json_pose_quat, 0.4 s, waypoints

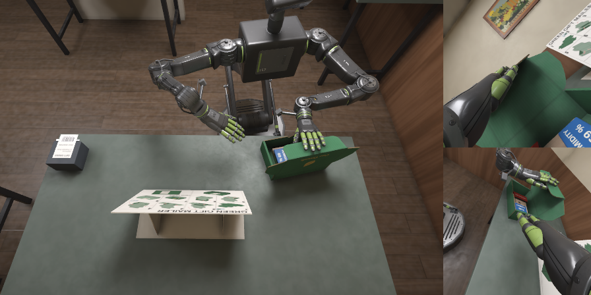R 411 -320 918, -1 0 -100, 43 90 0, 30, tips 55 104 75, 27 144 97, 4 154 102, -18 145 97, -40 123 85. L 573 -8 921, 85 -13 -52, -48 23 -85, 31, tips 56 -103 76, 26 -143 97, 5 -153 102, -18 -145 98, -40 -123 85. Base. Camera 924 -407 1763, -45 9 -89, 18 98 1
{"right": {"position": [0.411, -0.320, 0.918], "rotation": [0.004, -0.222, -0.975, -0.001], "gripper": 0.030, "thumb": [0.055, 0.104, 0.075], "index": [0.027, 0.144, 0.097], "middle": [0.004, 0.154, 0.102], "ring": [-0.018, 0.145, 0.097], "little": [-0.040, 0.123, 0.085]}, "left": {"position": [0.573, -0.008, 0.921], "rotation": [0.349, -0.515, 0.702, -0.346], "gripper": 0.031, "thumb": [0.056, -0.103, 0.076], "index": [0.026, -0.143, 0.097], "middle": [0.005, -0.153, 0.102], "ring": [-0.018, -0.145, 0.098], "little": [-0.040, -0.123, 0.085]}, "base": [0.000, 0.000, 0.000]}

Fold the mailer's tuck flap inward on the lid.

{"right": {"position": [0.411, -0.320, 0.917], "rotation": [0.005, -0.222, -0.975, -0.001]}, "left": {"position": [0.598, -0.008, 0.904], "rotation": [0.424, -0.474, 0.657, -0.404], "gripper": 0.029, "thumb": [0.056, -0.104, 0.075], "index": [0.027, -0.142, 0.098], "ring": [-0.018, -0.145, 0.097], "little": [-0.039, -0.123, 0.086]}}
